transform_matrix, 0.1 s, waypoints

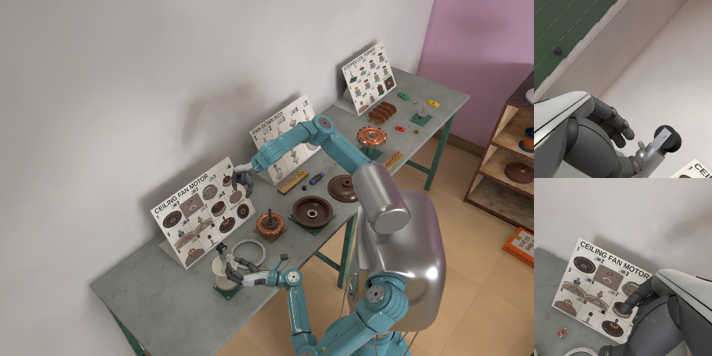R 565 -136 378, 12 32 -94, 79 -60 -10, 31, tips 15 15 124, 15 79 125, 7 44 74. L 570 72 221, 82 -58 0, -57 -81 -13, 22, tips 15 -28 124, 24 -65 125, 7 -65 125. Base. Camera 292 901 1488, 12 -70 -70, -99 -13 -4
right matrix: 0.596 0.795 0.117 0.565 0.736 -0.598 0.316 -0.136 0.321 -0.102 -0.941 0.378; gripper: 0.031; thumb: 0.015 0.015 0.124; index: 0.015 0.079 0.125; middle: 0.007 0.044 0.074
left matrix: -0.078 -0.572 0.817 0.570 -0.110 -0.809 -0.577 0.072 0.991 -0.135 0.001 0.221; gripper: 0.022; thumb: 0.015 -0.028 0.124; index: 0.024 -0.065 0.125; middle: 0.007 -0.065 0.125
base: 0.000 0.000 0.000

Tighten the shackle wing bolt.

right matrix: 0.593 0.796 0.122 0.565 0.736 -0.598 0.318 -0.136 0.326 -0.099 -0.940 0.377
left matrix: -0.035 -0.576 0.817 0.570 -0.046 -0.816 -0.577 0.072 0.998 -0.058 0.002 0.221; gripper: 0.023
